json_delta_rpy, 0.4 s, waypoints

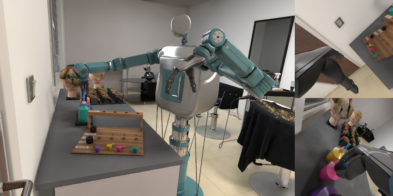R 539 -443 146, 0 0 -100, -59 -81 0, 26, tips 15 25 124, 24 67 125, 6 67 126. L 438 380 339, 0 0 -100, -97 26 0, 96, tips 15 12 123, 21 -106 124, 4 -106 125. Base. Camera 976 883 476, -58 -78 -24, -81 59 6

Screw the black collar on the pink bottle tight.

{"right": {"position": {"x": -0.2, "y": -0.1, "z": 0.2}, "rotation": {"roll": -0.1, "pitch": 0.1, "yaw": 7.8}, "grip": 0.34, "thumb": {"thumb_x": 0.0, "thumb_y": -3.4, "thumb_z": 0.2}, "index": {"index_x": -0.9, "index_y": 3.4, "index_z": 0.1}, "middle": {"middle_x": 0.0, "middle_y": 3.3, "middle_z": 0.3}}, "left": {"position": {"x": -0.3, "y": 0.2, "z": 0.0}, "rotation": {"roll": -0.1, "pitch": 0.0, "yaw": 0.0}}, "base": {"forward": 0.0, "left": 0.1, "turn_left": 0.0}}
